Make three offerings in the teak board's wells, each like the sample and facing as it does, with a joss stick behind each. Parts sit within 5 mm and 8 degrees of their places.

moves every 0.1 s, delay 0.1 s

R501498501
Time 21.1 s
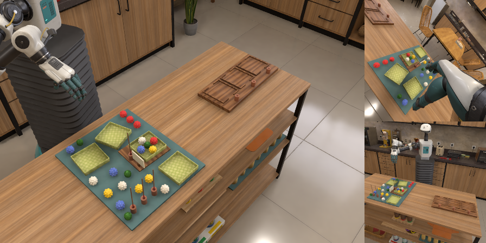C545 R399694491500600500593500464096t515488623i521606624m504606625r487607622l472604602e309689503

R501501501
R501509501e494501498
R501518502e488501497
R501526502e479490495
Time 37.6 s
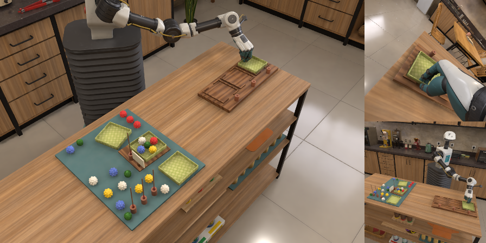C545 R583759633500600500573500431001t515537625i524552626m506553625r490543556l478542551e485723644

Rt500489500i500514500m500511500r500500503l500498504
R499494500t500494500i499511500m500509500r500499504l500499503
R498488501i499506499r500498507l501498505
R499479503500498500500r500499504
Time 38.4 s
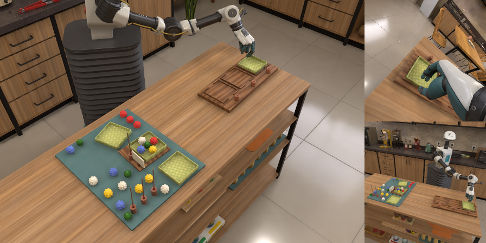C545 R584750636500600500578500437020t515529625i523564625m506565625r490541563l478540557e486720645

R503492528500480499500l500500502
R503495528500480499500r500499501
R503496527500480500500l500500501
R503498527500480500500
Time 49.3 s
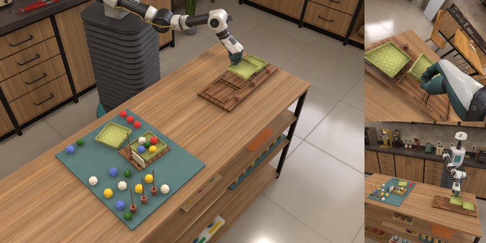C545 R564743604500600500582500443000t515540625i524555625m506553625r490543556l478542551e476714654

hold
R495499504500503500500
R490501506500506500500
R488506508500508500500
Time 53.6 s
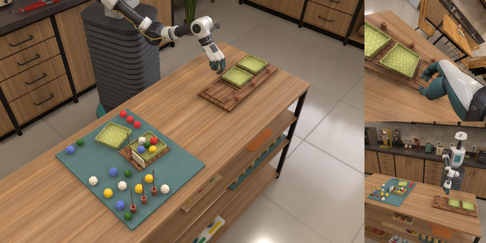C545 R540747592500600500566500425020t515529624i524564625m506564625r490541566l479539559e465732653

R453493467500515501500
R453493467500515500500
R454494467500514500500
R453495467500515501500
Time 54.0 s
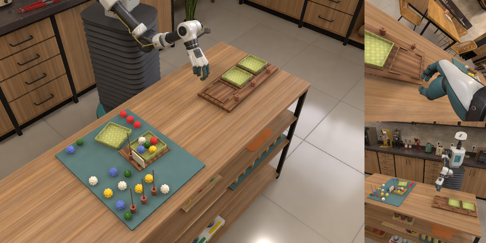C545 R520745578501600500549500413020t515529624i524564625m506564625r490540566l479539559e457737644

R454496467500515501500
R454496467500515500500
R454497467500514500500
R454498467499514500500
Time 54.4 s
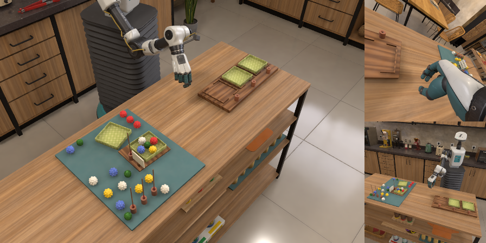C545 R501744563500600500529500404020t515529624i524564625m506564625r490540566l479539559e445740632

R453499467499515501500
R453499467500515500500
R454500468500515500500
R454501467500515500500
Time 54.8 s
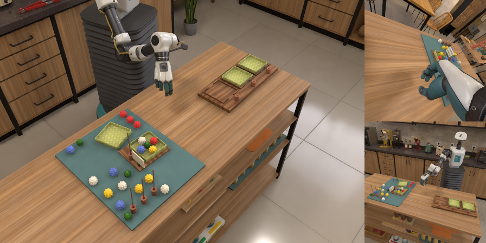C545 R482744549501600500509500400020t515529624i524564625m506564625r490540566l479539559e431739621

R454502467500515500500
R454502468500514500500
R454503468499514501500
R453504467499515501500
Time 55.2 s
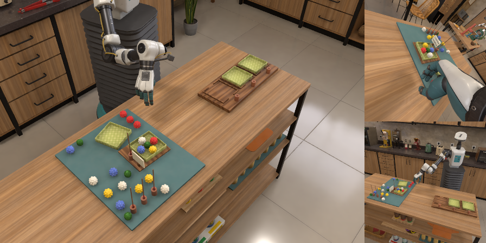C545 R463746535500600500487501401020t515529624i524564625m506564625r490540566l479539559e417735612

R454504467499515500500
R455504468500514500500
R458504470500513500500
R463504474499512500500
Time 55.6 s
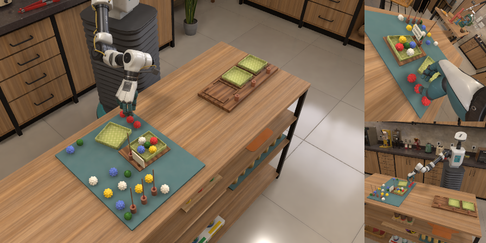C545 R444749521500600501467501406020t515529624i524564625m506564625r490540566l479539559e406729606

R472507482499509500500
R481509489499506500500
R490508495
R495505498
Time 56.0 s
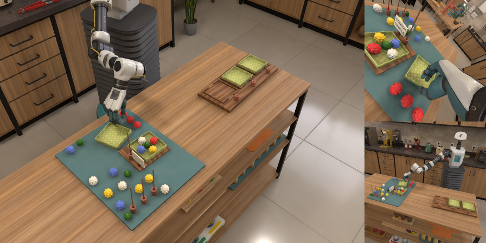C545 R433753513501600500456500410020t515529624i524564625m506564625r490540566l479539559e403726604

R499501501500501500500
R500499502
hold
hold
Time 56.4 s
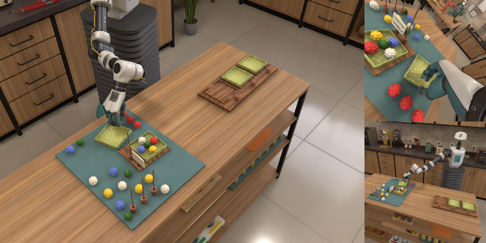C545 R433754513500600500455500411020t515529624i524564625m506564625r490540566l479539559e404726604

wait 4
R499509502t500504500i500497500m500495500
R499519502500499501500
R500519502t500504500i500497500m500495500
R500509501t499504500i500496500m500495500
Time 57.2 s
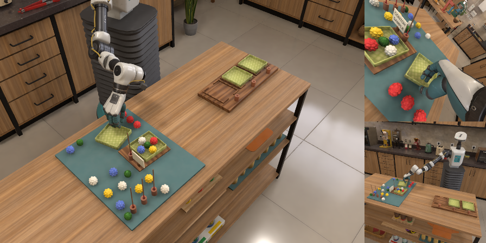C545 R433758513500600500456500410014t516532624i524562625m506561625r490540566l479539559e404727605

Rm500495500
R499499502t500504500i500496500m500495500
Rt500504500i500496500m500495500
Rt500504500i500496500m500496500
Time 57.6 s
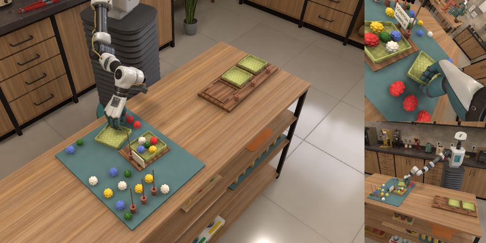C545 R433761513500600500456500410005t515536624i524558625m507555625r490540566l479539559e404728605

Rt500499500i500496500m499500500
Ri500496500m500500499
R500497501t500504499i499500500m500497499
R500492502t501510497i499499499m500495498r500501498l500501499
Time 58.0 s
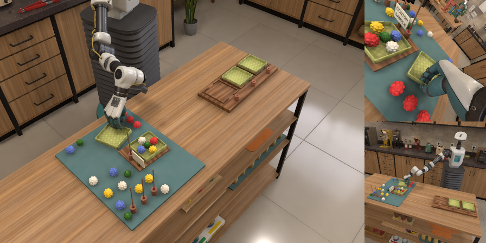C545 R433761513500600500456500410002t515536625i524553625m506553626r490540566l479539559e404728605

R501485503t501514496i499498498m499493497r500500497l501500497
R504477505499499500500t501512496i499496498r500500497l501500497
R510470508499496500500i499495498r500500497l501500497
R522468516500492500500t501510497r500500497
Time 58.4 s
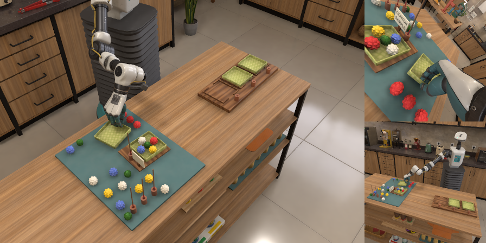C545 R434757513499600500457500410000t515540624i524554625m506552625r490540563l479539557e404727605

R533471523500488500500r500500497l500500498
R542476529500485500500r500500497l500500498
R546480531500483500500
R547486532501483499500t500510496r500501497l500501498
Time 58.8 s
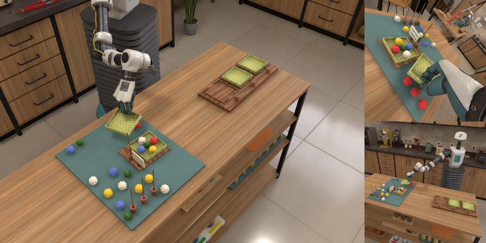C545 R446746521499600499471499404000t515539624i524554625m506552625r490540560l479539554e407728605

R548490533501482499500
R548493533500482500500
R548494533500482500500r499501499l500501499
R549496534500482500500
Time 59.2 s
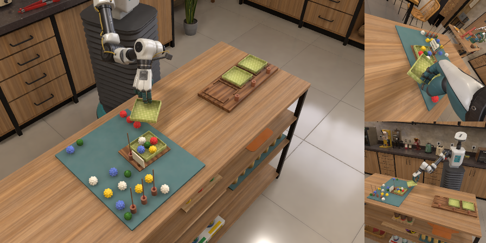C545 R466742534500600500496500400000t515539624i524554625m506552625r490541557l479540552e418733610

R548497533500483499500
R548499532500483499500t500510497m500493497r500501499l500501500
R548499533500482500500
R548501533500482500500
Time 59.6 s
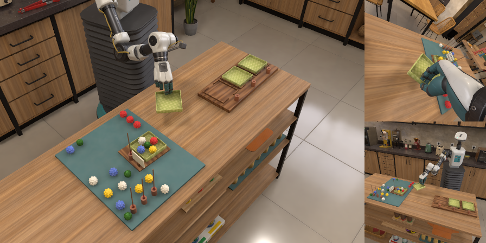C545 R487741548500600500521500402000t515539624i524554625m506552625r490542557l478541551e432736619

R549503533500482499500
R548504532500482499500
R547505532500482500500
R548506533500483500500
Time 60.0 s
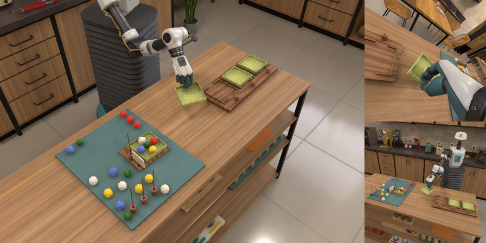C545 R507743561500600500546500411000t515539624i524554625m507552626r490542556l478542551e445736628

R547506533500483500500
R544506531500484499500
R538506526500486499500
R529507520500489499500
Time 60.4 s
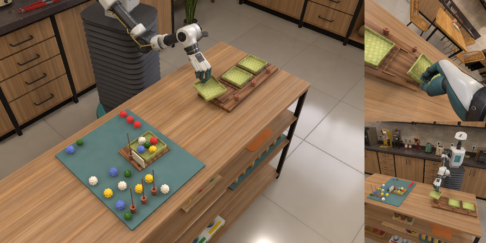C545 R527746574500600500566500425000t515539624i524554625m507552626r490542556l478542551e456734638

R520508515500492500500
R511507509500495500500
R506504505
hold
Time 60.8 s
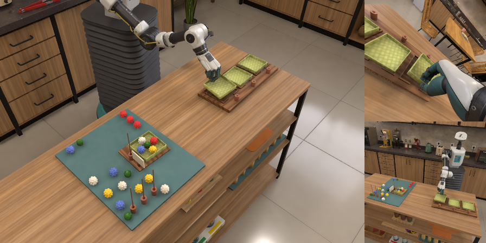C545 R536750580500600500575500434000t515539624i524554625m507552626r490542556l478542551e460731641

hold
hold
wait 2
Ri499496499m499493496r500501499
hold
